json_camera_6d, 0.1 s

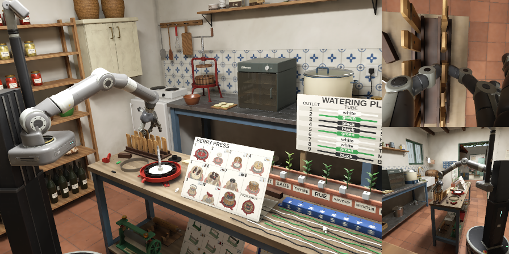R -297 36 2181, -17 81 56, 67 -32 67, 5, tips 0 -16 175, 30 104 172, 0 12 177, -30 99 175. Base. Camera 799, -8 -95 -30
{"arm": {"position": [-0.297, 0.036, 2.181], "rotation": [-0.724, -0.493, 0.482, 0.667, -0.325, 0.670], "gripper": 0.005, "thumb": [0.000, -0.016, 0.175], "index": [0.030, 0.104, 0.172], "middle": [0.000, 0.012, 0.177], "ring": [-0.030, 0.099, 0.175]}, "base": [0.000, 0.000, 0.000]}

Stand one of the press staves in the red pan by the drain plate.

{"arm": {"position": [-0.299, 0.006, 2.171], "rotation": [-0.724, -0.493, 0.482, 0.667, -0.324, 0.671], "gripper": 0.000, "thumb": [0.000, 0.007, 0.163], "index": [0.030, 0.100, 0.175], "middle": [0.000, -0.024, 0.157], "ring": [-0.030, 0.099, 0.175]}, "base": [0.000, 0.000, 0.000]}
